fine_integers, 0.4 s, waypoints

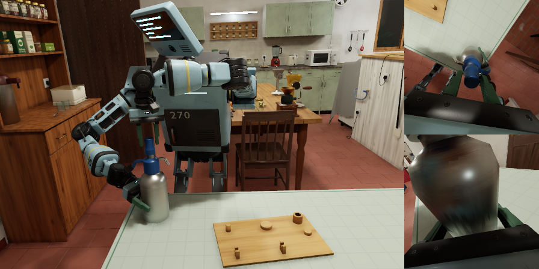R 503 -61 64, 37 88 -30, 92 -39 0, 96. L 499 -67 295, 0 -1 -100, 41 -91 1, 42. Base. Camera 1352 264 610, -94 -16 -31, -16 99 -4
50256,-6077,6383,-17632,-11705,-12888,9561,49925,-6741,29548,30604,6622,-62,4164,0,0,0

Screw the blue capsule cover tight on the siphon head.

50232,-6059,6391,-17631,-11702,-12880,8000,49912,-6726,29525,30250,8082,-55,4164,-2,-8,-1
